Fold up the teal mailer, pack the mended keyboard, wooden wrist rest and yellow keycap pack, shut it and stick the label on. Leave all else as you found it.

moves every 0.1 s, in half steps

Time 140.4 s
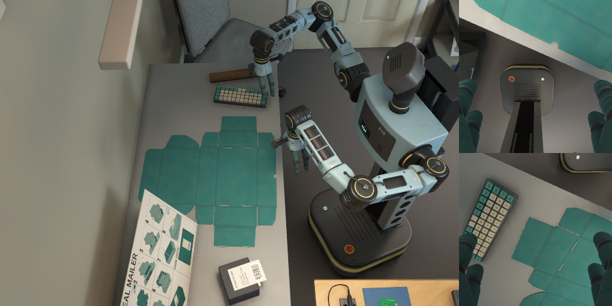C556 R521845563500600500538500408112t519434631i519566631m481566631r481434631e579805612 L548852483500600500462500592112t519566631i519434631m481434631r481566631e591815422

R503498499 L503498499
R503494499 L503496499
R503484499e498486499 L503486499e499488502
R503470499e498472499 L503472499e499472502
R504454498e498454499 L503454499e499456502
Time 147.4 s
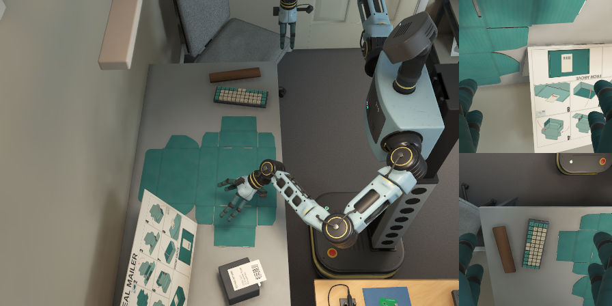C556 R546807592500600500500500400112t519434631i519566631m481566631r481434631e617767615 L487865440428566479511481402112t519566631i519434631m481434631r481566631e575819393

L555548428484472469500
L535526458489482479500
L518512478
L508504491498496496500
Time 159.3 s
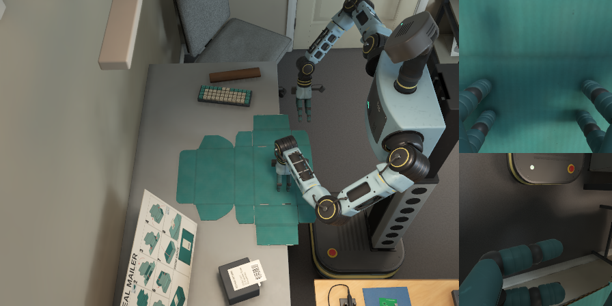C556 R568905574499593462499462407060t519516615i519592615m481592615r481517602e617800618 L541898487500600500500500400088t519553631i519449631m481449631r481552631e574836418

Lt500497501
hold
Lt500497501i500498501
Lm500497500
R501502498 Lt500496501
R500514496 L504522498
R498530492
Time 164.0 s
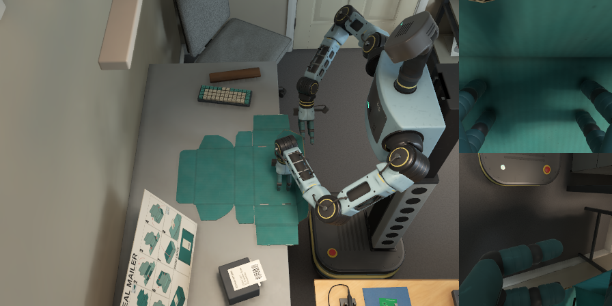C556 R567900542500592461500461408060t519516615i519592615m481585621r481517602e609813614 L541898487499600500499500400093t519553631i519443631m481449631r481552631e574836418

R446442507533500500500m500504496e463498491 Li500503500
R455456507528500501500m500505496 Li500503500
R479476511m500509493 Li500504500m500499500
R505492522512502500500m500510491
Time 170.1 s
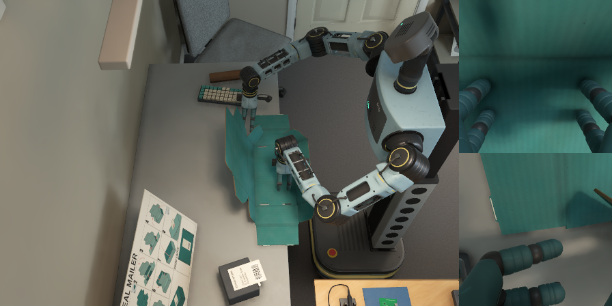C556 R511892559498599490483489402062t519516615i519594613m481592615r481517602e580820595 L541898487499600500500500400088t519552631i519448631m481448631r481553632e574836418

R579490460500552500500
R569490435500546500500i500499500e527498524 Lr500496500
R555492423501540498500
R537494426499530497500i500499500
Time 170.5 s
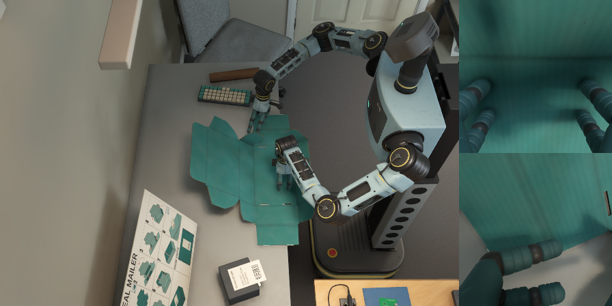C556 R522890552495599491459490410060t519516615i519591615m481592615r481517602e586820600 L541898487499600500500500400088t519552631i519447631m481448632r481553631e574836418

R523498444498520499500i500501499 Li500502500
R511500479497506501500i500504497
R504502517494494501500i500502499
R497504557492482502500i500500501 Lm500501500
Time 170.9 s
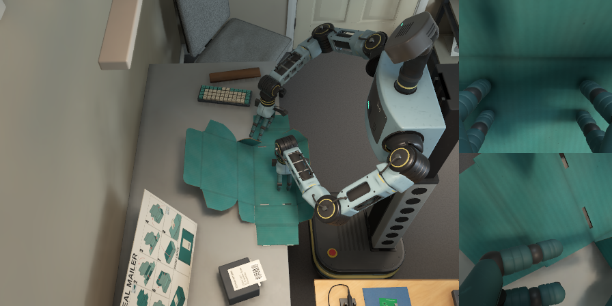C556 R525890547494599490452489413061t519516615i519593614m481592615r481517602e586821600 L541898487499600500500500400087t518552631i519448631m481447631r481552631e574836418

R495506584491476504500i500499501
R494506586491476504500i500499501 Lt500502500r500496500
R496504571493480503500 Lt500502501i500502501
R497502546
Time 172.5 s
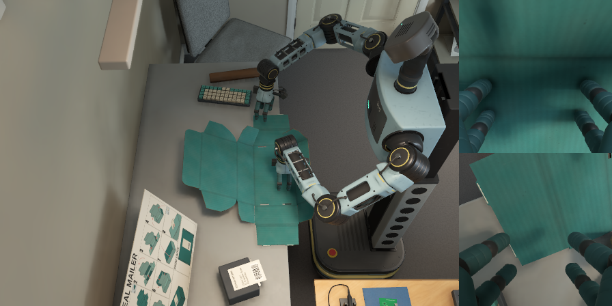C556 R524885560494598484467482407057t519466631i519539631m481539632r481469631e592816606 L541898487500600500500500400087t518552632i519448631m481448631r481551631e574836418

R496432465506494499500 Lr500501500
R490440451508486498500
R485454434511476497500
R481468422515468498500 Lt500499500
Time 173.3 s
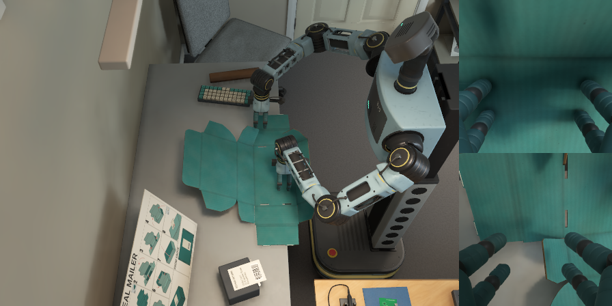C556 R520874541499600497494497400057t519464631i519537631m481536631r481464631e578816595 L541898487500600500500500400088t518553631i519448631m481448631r481551631e574836418

R489532458510480499500
R494550475 Lt500499500
R497564489 Lr500504500
R499562494
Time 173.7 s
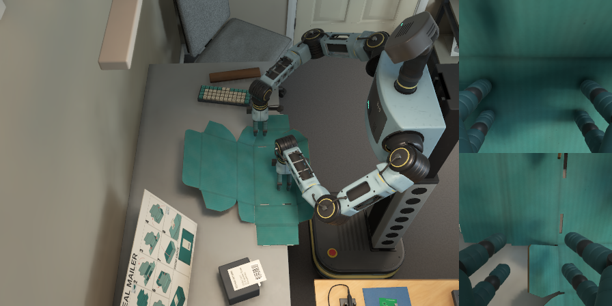C556 R519881537500600500500500400057t519464631i519537631m481536631r481464631e574819589 L541898487499600500500500400088t518553631i519448631m481448631r481551631e574836418

R499552497 Li500499500
R499536497500500500500 Lr500505500
R498520499 Lt500498500
R498510499
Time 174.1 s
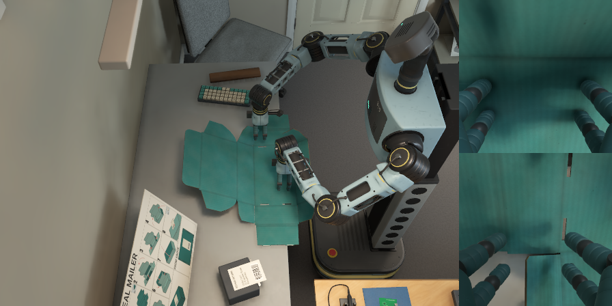C556 R519887536500600500500500400057t519464631i519537631m481536631r481464631e574821588 L541898487499600500500500400088t518552631i519448631m481448631r481551631e574836418

Li500499501r500506500
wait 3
Lr500507500
Lt501499501
R497502498
hold
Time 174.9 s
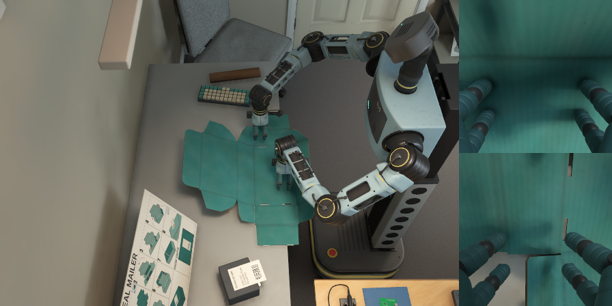C556 R519887537500600500500500400057t519464631i519537631m481536631r481464631e574821588 L541898487500600500500500400087t519552631i519449631m481448631r481551632e574836418

Lr500507499
hold
Lt500499500i500498500
L501526494500500500500m500501500
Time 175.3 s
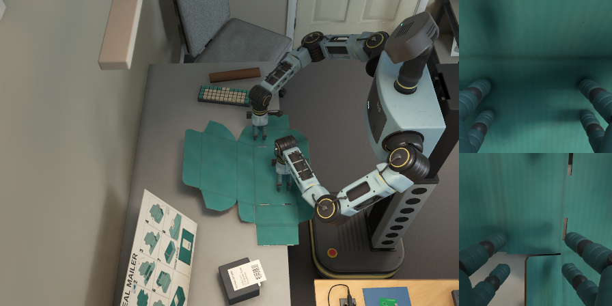C556 R519887536500600500500500400057t519464631i519537631m481536631r481464631e574821588 L541898487500600500499500400087t519551631i519448631m481447631r481557631e574836418

Lr500501500
Rt500483500i500490500m500490500r500510500 L501526494t500500501r500499500
Rt500485501i500493502m500489500r500511500 Lt500500501r500498500
Rt500487500i500493501m500489499r500513498 Lt500501501r500497500
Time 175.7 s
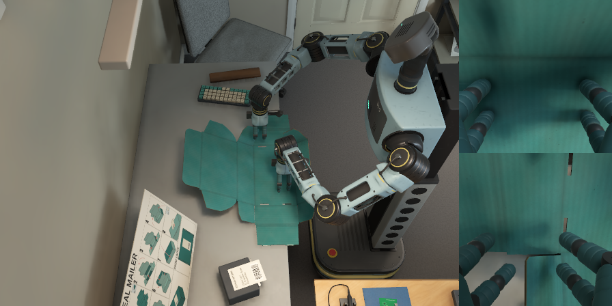C556 R519887536500600500500500400064t519450632i519530632m481529631r481472631e574821588 L541898487500600500499500400087t519551631i519448631m481447631r481557631e574836418

Rt500490500i500493501m500489499r500513497 Lr500497501
Rt500490500i500491500m500490499r500513497 Lr500496501
Rt500491500i500491500m500491499r500513496 Lm500502501r500496500
Rt500491499i500491500m500491499r500512496 Lr500496500
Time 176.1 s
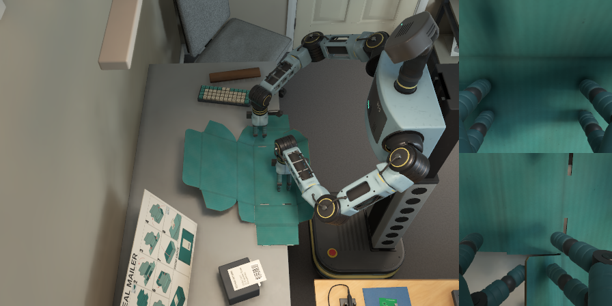C556 R519887536500600500500500400067t519439632i519522632m481518630r481486628e574821588 L541898487500600500499500400087t519551631i519448631m481447631r481554631e574836418

Rt500490498i500491500m500491499r500512495 Lt499501500r500496500
Rt500492498i500491499m500491499r500512495 Lt499502500r500497500
Ri500493499m500491498r500511494
Rm500490497r500511494 Li500499501r500497501
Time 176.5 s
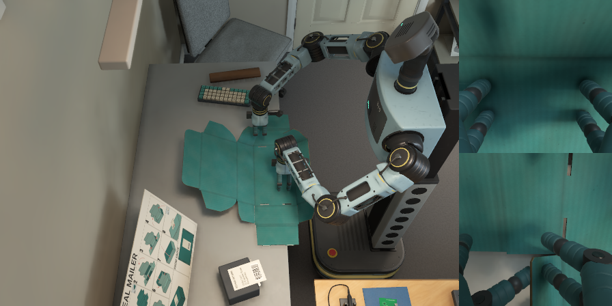C556 R519887536500600500500500400066t519430630i519512632m481514631r481493625e574821588 L541898487500600500500500400087t518551631i519448631m481447631r481552631e574836418

Rr500511494
hold
hold
R505502496501500498500
R513500491 Lt500503501m500503501
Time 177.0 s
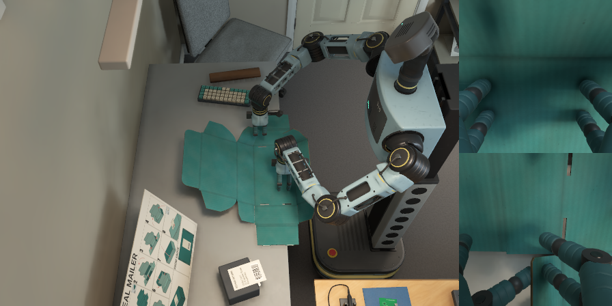C556 R519887536500600500501500400065t519430629i519511631m481514631r481494625e574821588 L541898487500600500500500400087t518551631i519448631m481447631r481552631e574836418

R523502482500500496500 Li500499500
R533502474501500494500 Lr500497501
R539508468500500493500
R541512462500500493500
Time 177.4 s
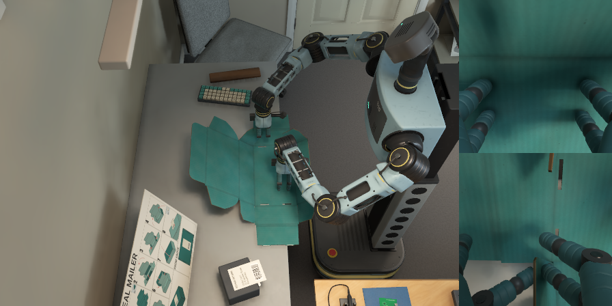C556 R524887533502600500501500400065t519430629i519511631m481513630r481496624e575822587 L541898487500600500500500400087t519552632i519449631m481448631r481552631e574836419

R539520461500500493500 Lt500502500i500500501m500503501
R534526460501500491500 Lt500497500i500507501m500508501r500493501
R528534459 Lt500493500i500512501m500513501r500487501
R522538462501500491500 Li500514501m500514501r500486501
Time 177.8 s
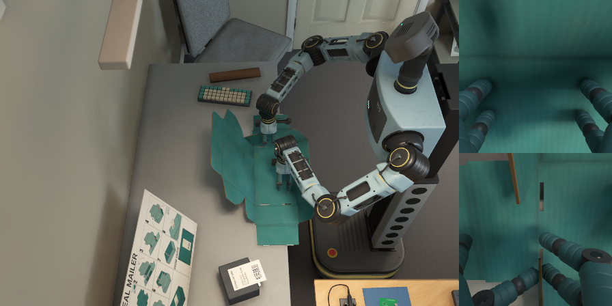C556 R529891527506600500500500400065t519430629i519511631m481512630r481497623e575825585 L541898487500600500500500400087t519552631i519449631m481448631r481551631e574836418

R514542466 L503526492i500511501m500511501r500489501
R509542475 L501522494t500495501i500508501m500508501r500492501
R505544484 L501512494t500497501i500506501m500505501r500495501
R501540491 L501498494i500505501m500503501r500496501
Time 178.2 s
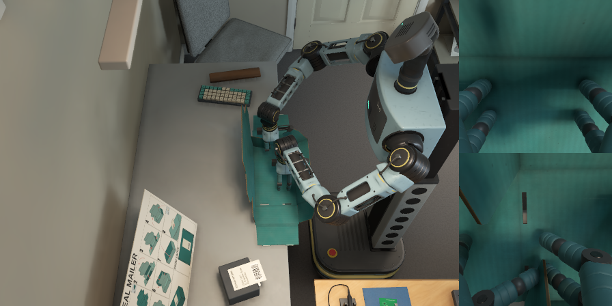C556 R531897523508600500500500400065t519430629i519511631m481512630r481497623e574827581 L541898487499600500500500400086t519551631i519448631m481450631r481551631e574836418

R500532496 L501482494t500498500i500504500m500502500r500498500
R498526499 L500466496t500499500i500502500m500501500r500499500
R499524502 L499460497t500501500r500501500
L498466499t500503500i500496500m500496500r500504500
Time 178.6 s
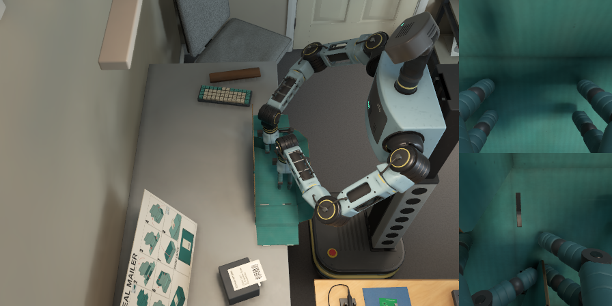C556 R532898522507600499500499400064t519430629i519510631m481510628r481495623e574828580 L542894486500600500499500400082t519549631i519451631m481451631r481549631e573835417

L498480499m500497500
Ri500502501
Ri500503501
L497500501
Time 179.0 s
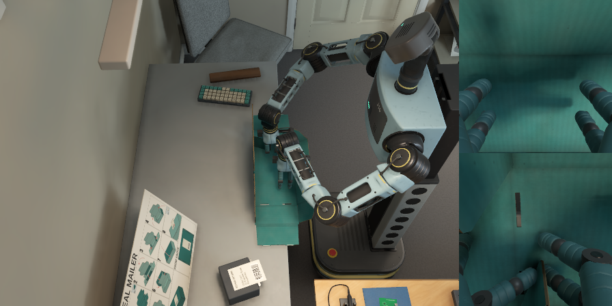C556 R532898522507600499501499400064t519430629i519510630m481510628r481495623e575828581 L542892486500600500499500400087t519552631i519448631m481449631r481552632e573834417

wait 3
L497502501
L494504501
L493504503
hold
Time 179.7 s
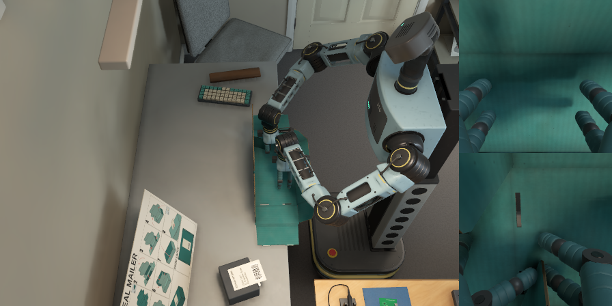C556 R532898522507600499501499400064t519430629i519510630m481510628r481495623e575828581 L541892486500600500499500400087t519552631i519448631m481449631r481552632e573834417

hold
L497502501
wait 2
L493502481502500501500t500494500i500506500m500506500r500494500
L489502458504500505500t500489500i500511500m500511500r500489500
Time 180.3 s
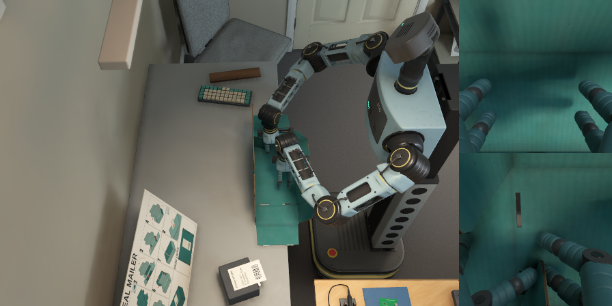C556 R532898522507600499501499400064t519430629i519510630m481510628r481495623e575828581 L541892485499600500499500400082t519549631i519450631m481451631r481550632e573834417

R498524503 L480500419507500511500t500489500i500511500m500511500
L472500386511502516500t500496500i500504500m500503500r500496500
L465500360513502520500t500494500i500510500m500510500r500491500
L461500348514502523500t500497500i500504500m500504500r500496500
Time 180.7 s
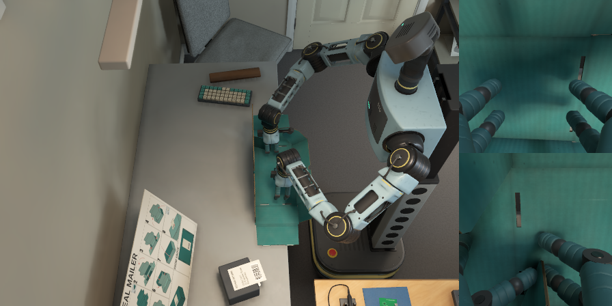C556 R532898522507600499501499400064t519430629i519510630m481510628r481495623e575828581 L537892468490599507498506400063t519540631i519460632m481461632r481540632e578832402

L459500342516502524500
L460500341516502524500t500491498i500512498m500512498r500488498
L460500341516502524500t500500499i500500499m500500499r500499500
L458498344514500523500t500501500m500498500r500501500
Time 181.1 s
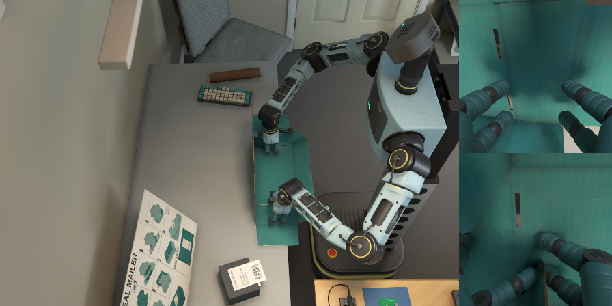C556 R532898522507600499501499400064t519430629i519510630m481509628r481495623e575828581 L531892444478596516496515401052t519535630i519466631m481467631r481534631e591824382

L446498353512500519500r500505500
L432498368509500515500
L410500394505500510500t500501500
L397500424
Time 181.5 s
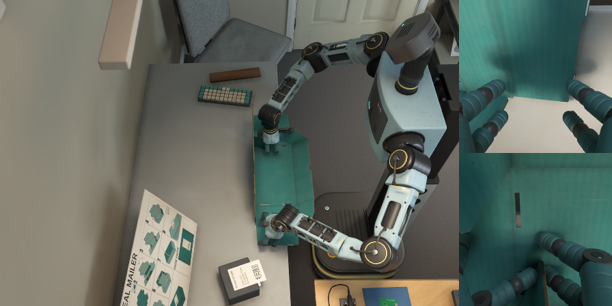C556 R532898522507600499501499400064t519430629i519510630m481509628r481495623e575828581 L520891423470593521494520402059t519538631i519462631m481462631r481538631e598817374

L390500457
L394500488e436518545
L408500518
L427502544
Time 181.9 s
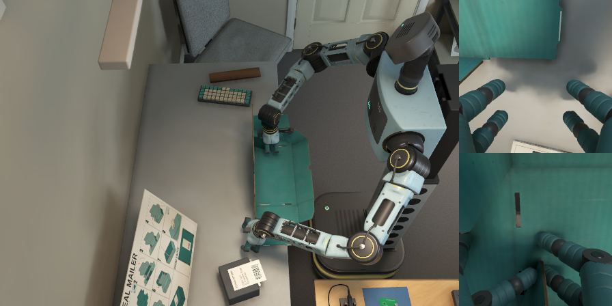C556 R532898522507600499501499400064t519430629i519510630m481509628r481495623e575828581 L505891421470593521494520402060t519538631i519462631m481462631r481538631e590820380

L460502560
L494502567
L532500558
L563502546
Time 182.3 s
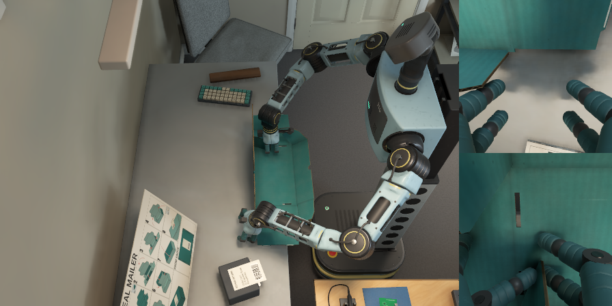C556 R532898522507600499501499400064t519430629i519510630m481509628r481495623e575828581 L504891430469593520494520402060t519538631i519462631m481462631r481538631e585822385

L586502535
L596502534i500500501
L596502543
L586502559
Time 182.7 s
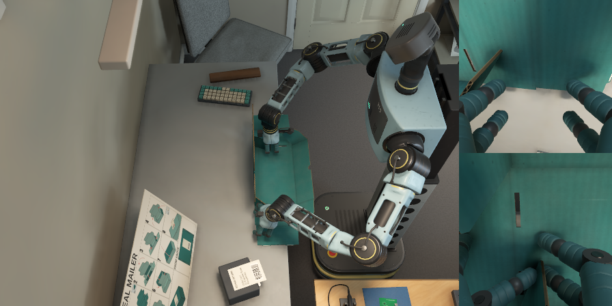C556 R532898522507600499501499400064t519430629i519510630m481509628r481495623e575828581 L519891435469593520494519402059t519538631i519463631m481462631r481538631e592821379

L565502576i500499500
L542502592
L515502601
L491502601
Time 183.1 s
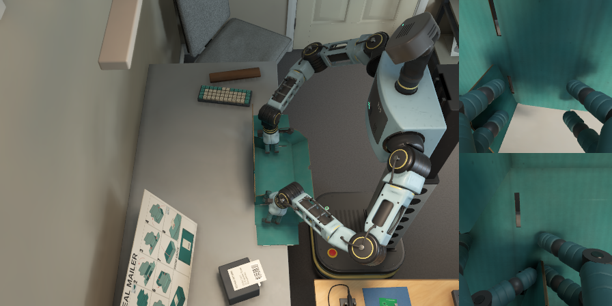C556 R532898522507600499501499400064t519430629i519510630m481509628r481495623e575828580 L526891449469593520494520402060t519538631i519462631m481463631r481538631e592824381

L478500588
L475500570
L483496542m500497500
L496488521
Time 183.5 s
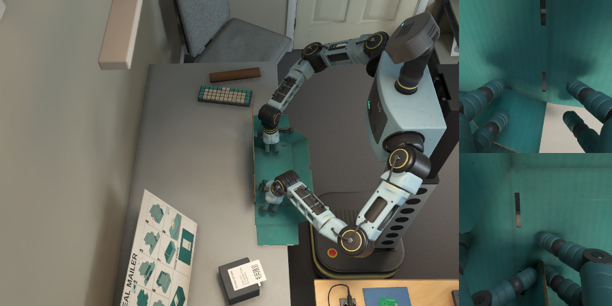C556 R532898522507600499501499400064t519430629i519510630m481509628r481495623e575828580 L523891459470593520494520402060t519538631i519462631m481463631r481538631e587828389

L515472510498500499500m500497500
L534454510496498500500m500497500
L556440528486496496500e486488500
L574434548476494492500
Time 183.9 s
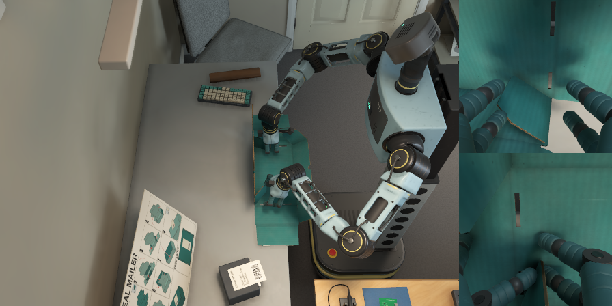C556 R532898522507600499501499400064t519430629i519510630m481509628r481495623e575828581 L529884461470594517496516401060t519538631i519462631m481461631r481538631e586827388

L593442570470492491500
L605454585470492491500m500501500
L616478589476494492500
L625498587
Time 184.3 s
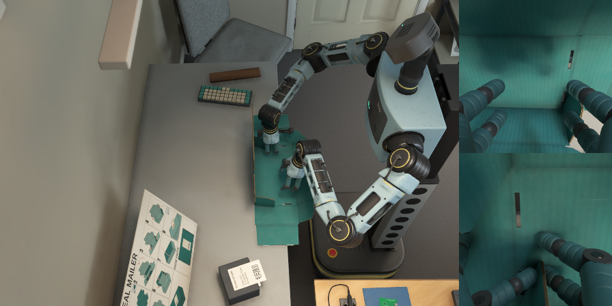C556 R532898522507600499501499400064t519430629i519510630m481509628r481495623e574828581 L546877474474596502500502400060t519538631i519462631m481461631r481538631e580830397

L628516585493498496500
L627526580
L607538567
L580550553
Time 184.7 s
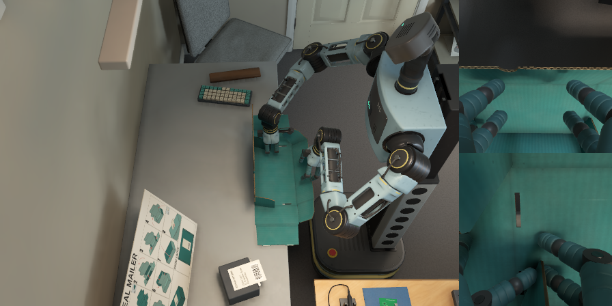C556 R532898522507600499501499400064t519430629i519510630m481509628r481495623e574828581 L565881485474597500500500400060t519538631i519462631m481461631r481538631e580838409

L543558534499500497500
L510560518
L486544508500500496500
L468524501501500491500
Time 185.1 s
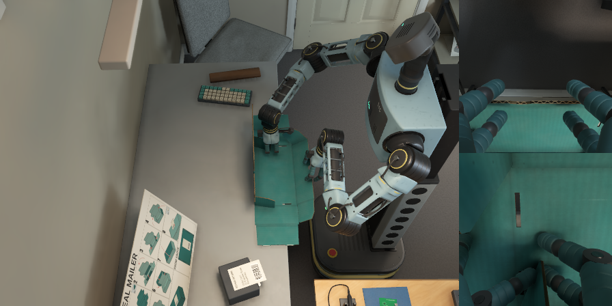C556 R532898522507600499501499400064t519430629i519510630m481509628r481495623e574828581 L567890488476597499501500400060t519538631i519462631m481461631r481538631e582841413

L458500500501500487500
L449484499500500481500
L443476500500500477500
L438474501500500474500
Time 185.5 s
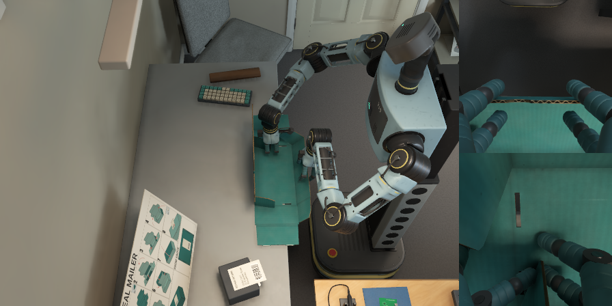C556 R532898522507600499501499400064t519430629i519510630m481509628r481495623e574828580 L561887488486599500501500400060t519538631i519462631m481461631r481538631e579840413

L435478502501500475500
L436484500500500477500i500501500
L443492500500500481500
L455498500501500487500t500499500
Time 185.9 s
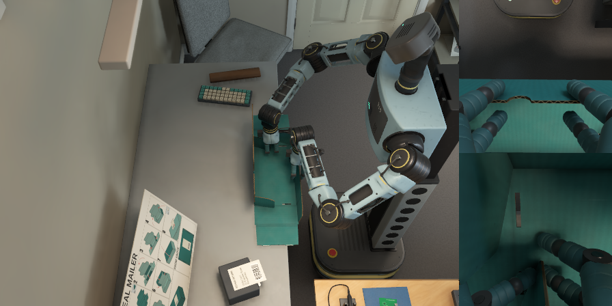C556 R531898522507600499501499400064t519430629i519510630m481509628r481495623e574828580 L553885488498600500500500400060t519539631i519462631m481461631r481538631e576837416

L469500500
Ri500501502
hold
hold
Ri500501502
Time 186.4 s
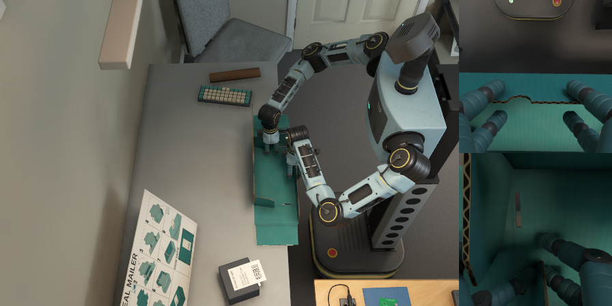C556 R531898522507600499500499400064t519430629i519510630m481509628r481495623e574828580 L550885488500600501500501400060t519538631i519462631m481461631r481538631e575836416

Lt499499501
Rt500505502i500491497 Li500499500
Rt500508502i500489496
Rt500520506 L494502501
Rt500525506i500493497
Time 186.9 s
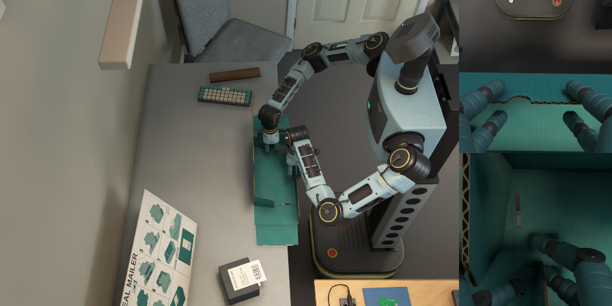C556 R531898522507600499501499400047t519438632i519501628m481509627r481495623e574828580 L550885488500600500500500400060t518538632i519462631m481461631r481538631e575836416

Rt500525504i500497498
Rt500525503 Lt500499499
R499526502t500525502
Rt500525502
